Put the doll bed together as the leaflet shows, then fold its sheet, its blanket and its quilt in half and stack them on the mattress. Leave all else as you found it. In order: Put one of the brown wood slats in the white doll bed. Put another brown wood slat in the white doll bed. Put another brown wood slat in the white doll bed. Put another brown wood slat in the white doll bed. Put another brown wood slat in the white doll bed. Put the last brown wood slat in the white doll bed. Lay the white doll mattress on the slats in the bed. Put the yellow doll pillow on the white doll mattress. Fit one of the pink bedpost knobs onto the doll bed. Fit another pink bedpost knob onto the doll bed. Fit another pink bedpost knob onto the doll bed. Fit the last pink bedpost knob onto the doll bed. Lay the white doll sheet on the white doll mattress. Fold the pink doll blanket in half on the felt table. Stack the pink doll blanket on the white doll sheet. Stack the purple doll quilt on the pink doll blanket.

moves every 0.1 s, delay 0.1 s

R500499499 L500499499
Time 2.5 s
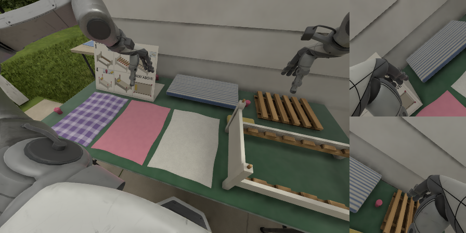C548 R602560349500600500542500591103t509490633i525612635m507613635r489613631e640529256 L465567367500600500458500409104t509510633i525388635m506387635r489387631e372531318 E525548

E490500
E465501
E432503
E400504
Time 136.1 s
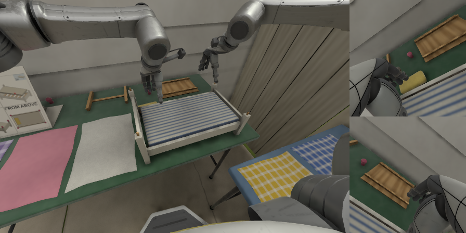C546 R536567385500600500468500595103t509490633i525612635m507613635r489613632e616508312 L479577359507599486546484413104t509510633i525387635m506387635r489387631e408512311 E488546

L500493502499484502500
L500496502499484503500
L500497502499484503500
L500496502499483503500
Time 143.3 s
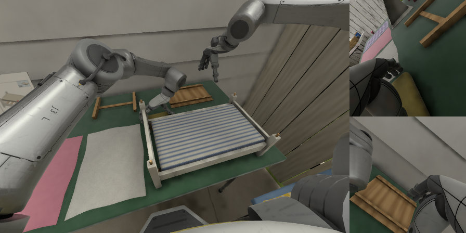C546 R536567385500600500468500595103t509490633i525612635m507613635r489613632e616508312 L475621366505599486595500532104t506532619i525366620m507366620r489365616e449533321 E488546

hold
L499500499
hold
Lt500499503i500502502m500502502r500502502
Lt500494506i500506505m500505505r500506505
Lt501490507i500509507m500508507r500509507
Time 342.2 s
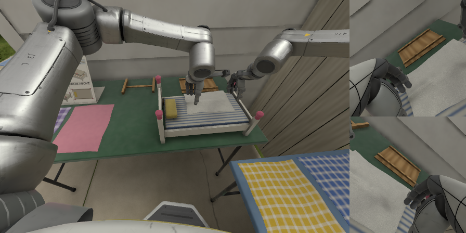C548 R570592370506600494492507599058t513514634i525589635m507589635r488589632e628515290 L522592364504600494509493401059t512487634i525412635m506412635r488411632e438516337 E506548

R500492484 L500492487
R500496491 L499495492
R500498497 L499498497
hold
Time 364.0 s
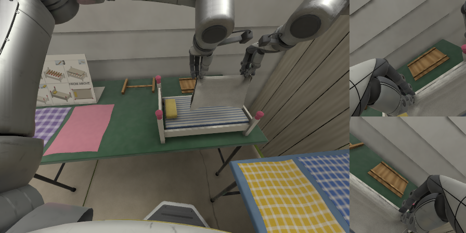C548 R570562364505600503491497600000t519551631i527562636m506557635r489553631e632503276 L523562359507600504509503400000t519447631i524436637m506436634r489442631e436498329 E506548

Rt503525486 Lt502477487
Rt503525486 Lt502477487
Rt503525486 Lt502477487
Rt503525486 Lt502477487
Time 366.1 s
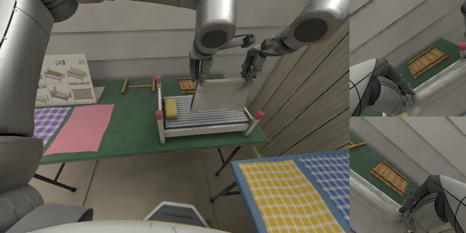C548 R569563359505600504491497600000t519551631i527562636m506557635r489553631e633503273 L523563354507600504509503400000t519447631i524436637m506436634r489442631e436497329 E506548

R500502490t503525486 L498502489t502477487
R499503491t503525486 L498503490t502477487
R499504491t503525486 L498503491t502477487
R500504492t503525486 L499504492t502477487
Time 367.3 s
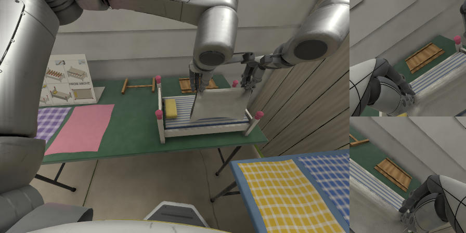C548 R569570353505600503491497600000t519551631i527562636m506557635r489553631e636505271 L523569347507600504509503400000t519447631i524436637m506436634r489442631e438499330 E506548

R499506504t503525486 L498507504t502477487
R499506505t503525486 L498507504t502477487
R499507505t503525486 L498507505t502477487
R499506505t503525486e496500507 L497507506t502477487e501503501
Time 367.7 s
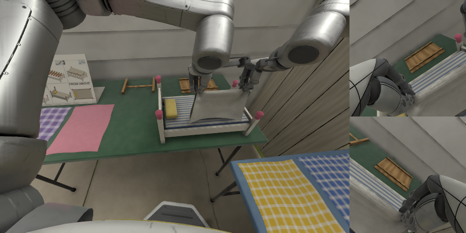C548 R569573355505600503491497600000t519551631i527562636m506557635r489553631e635506273 L523573349506600504509503400000t519447631i524436637m506436634r489442631e438501331 E506548

R499506506t503525486 L497506506t502477487e500503501
R499506506t503525486 L498506505501500500500t502477487
R499506506t503525486 L498506506t502477487
R499506506t503525486 L498506506t502477487
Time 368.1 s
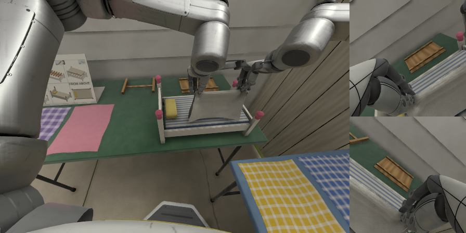C548 R569575357505600503491497600000t519551631i527562636m506557635r489553631e634506276 L522575352506600504509503400000t519447631i524436637m506436634r489442631e438502331 E506548

R499506506t503525486 L497506506t502477487
R499505506t503525486 L497507506t502477487
R499505506t503525486 L497506507t502477487
R499505506t503525486 L498506507t502477487
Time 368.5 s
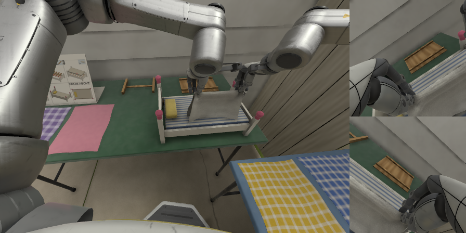C548 R569579360505600503491497600000t519551631i527562636m506557635r489553631e633507278 L522578355506600504509504400000t519447631i524436637m506436634r489442631e438504332 E506548

R499505506t503525486 L498506506t502477487
R499505505t503525486 L497505505t502477487
R499504504t503525486 L497504504t502477487
R499503503t503525486 L498504503t502477487
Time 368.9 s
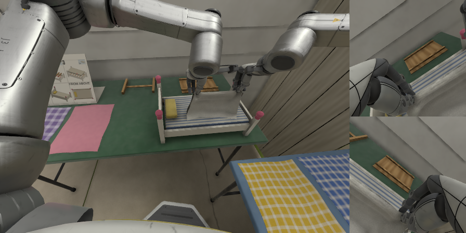C548 R568581363505600503491497600000t519551631i527562636m506557635r489553631e632509281 L522581358506600504509504400000t519447631i524436637m506436634r489442631e437506333 E506548

R499502503t503525486 L498503502t502477487
R500502502t503525486 L498502502t502477487
R500501501t503525486 Lt502477487
Rt503525486 L499500500t502477487
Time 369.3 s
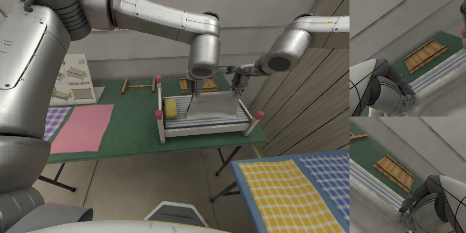C548 R568583365505600503491497600000t519551631i527562636m506557635r489553631e631509282 L521583360506600504509504400000t519447631i524436637m506436634r489442631e437507333 E506548

Rt503525486 Lt502477487
Rt503525486 Lt502477487
Rt503525486 Lt502477487
Rt503525486 Lt502477487
R499500500t503525486 L498500500t502477487
R499501502t503525486 L498502502t502477487
R499503504t503525486 L498504504t502477487
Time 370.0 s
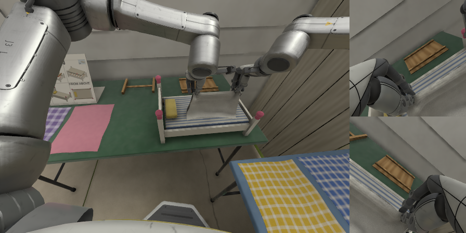C548 R568583365505600503491497600000t519551631i527562636m506557635r489553631e631509283 L521583360506600504509504400000t519447631i524436637m506436634r489442631e437507334 E506548

R499505505t503525486 L498505505t502477487
R499506507t503525486 L497506507t502477487
R499506508t503525486 L497507508t502477487
R499507508t503525486 L497507508t502477487
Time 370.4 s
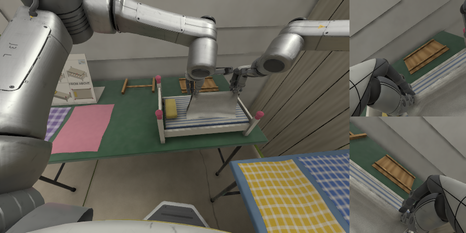C548 R568585368505600503491497600000t519551631i527562636m506557635r489553631e630511285 L521585363506600504509504400000t519447631i524436637m506436634r489442631e437509334 E506548

R499507508t503525486 L497507508t502477487
R499507508t503525486 L498507508t502477487
R499508508t503525486 L497508509t502477487
R499508508t503525486 L497509509t502477487
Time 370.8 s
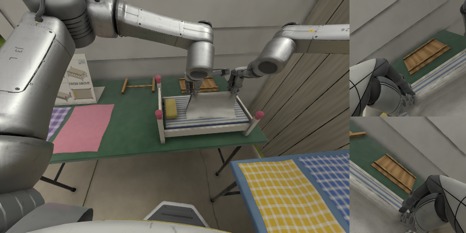C548 R567588372505600503491497600000t519551631i527562636m506557635r489553631e629512288 L521588366506600504509504400000t519447631i524436637m506436634r489442631e437511335 E506548

R499509508t503525486 L497509508t502477487
R499509508t503525486 L497508508t502477487
R499508508t503525486 L497508509t502477487
R499509508t503525486e494503509 L497509509t502477487
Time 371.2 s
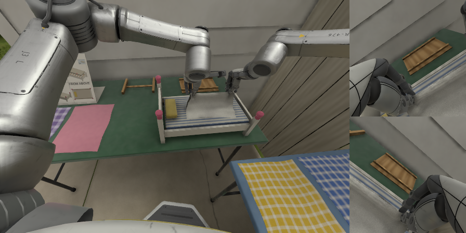C548 R567592375505600503491497600000t519551631i527562636m506557635r489553631e627515291 L520592370506600504509504400000t519447631i524436637m506436634r489442631e437514336 E506548

R499509509t503525486 L497510508t502477487
R499508509t503525486 L497509508t502477487
R499509508t503525486 L497509508t502477487
R499509507t503525486 L497509508t502477487
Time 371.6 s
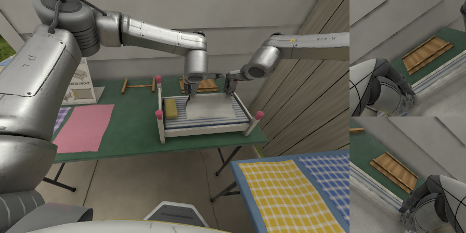C548 R567597380505600503491497600000t519551631i527562636m506557635r489553631e625516295 L520597375506600504509504400000t519447631i524436637m506436634r489442631e437517337 E506548

R499508507t503525486 L498509508t502477487
R499508507t503525486 L498509507t502477487
R499508507t503525486 L497508507t502477487
R499508507t503525486 L497508507t502477487
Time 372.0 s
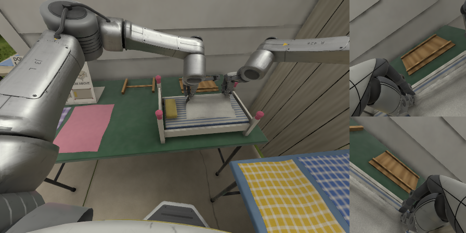C548 R566601384505600503491497600000t519551631i527562636m506557635r489553631e623519298 L520601379506600504509504400000t519447631i524436637m506436634r489442631e437520338 E506548

R499508506t503525486 L497508506t502477487
R500508505t503525486 L498508506t502477487
R500507505t503525486 L498508506t502477487
R499506505t503525486 L497507505t502477487
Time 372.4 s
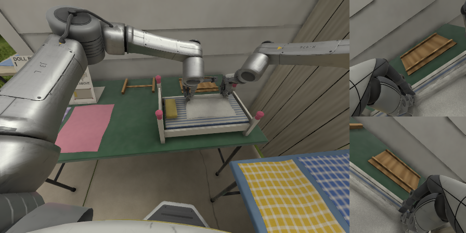C548 R566605386505600503491497600000t519551631i527562636m506557635r489553631e621522300 L519604382506600504509504400000t519447631i524436637m506436634r489442631e438523338 E506548

R499506505t503525486 L497506505t502477487
R499506504t503525486 L497506504t502477487
R500505503t503525486 L498506503t502477487
R500504503t503525486 L498505503t502477487
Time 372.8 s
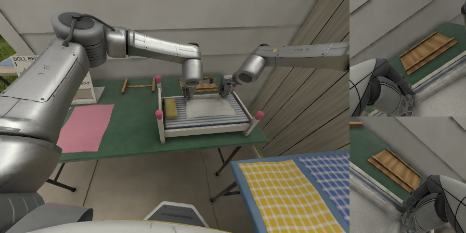C548 R566608389505600503491497600000t519551631i527562636m506558635r489553631e620524302 L519607384506600504509504400000t519447631i524436637m506436634r489442631e438525339 E506548

R500504502t503525486 L498504502t502477487
R500503501t503525486 L498503502t502477487
R500502501t503525486 L498502501t502477487
Rt503525486 L498502500t502477487
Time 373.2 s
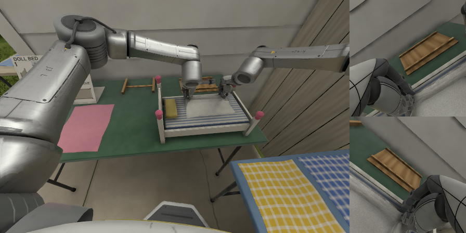C548 R566609390505600503491497600000t519551631i527562636m506558635r489553631e619525303 L519609385507600504509504400000t519447631i524436637m506436634r489442631e438527339 E506548

Rt503525486 Lt502477487
Rt503525486 Lt502477487
Rt503525486 Lt502477487
Rt503525486 Lt502477487
Rt503525486 Lt502477487
Rt503525486 Lt502477487
Rt503525486 Lt502477487m500507497
Rt501517491i495483493m500496497r500505501 Lt501485492i498519492m500503499r500496501
Rt497494500i498502498m500511500r500517502 Lt497508501i501500498m500491501r500489501
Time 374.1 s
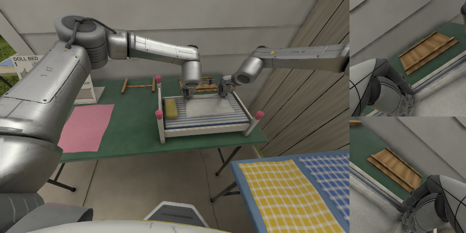C548 R565609390505600503491497600000t519551631i527562636m506558635r489553631e619525303 L519609385507600505509504400000t519447631i524436637m506436634r489442631e438527339 E506548

Rt495471503i499518500m501524501r500528501 Lt494531503i501482499m500483501r500477500
Rt494465503i499520499m501522501r500528500 Lt494537504i500479499m500482501r500482500
Rt495472502i499520500m500517500r500516499 Lt495529502i500479499m500487501r500489499
Rt498488500i500509500r500506499 L499499499t498512500i500492499r500492499
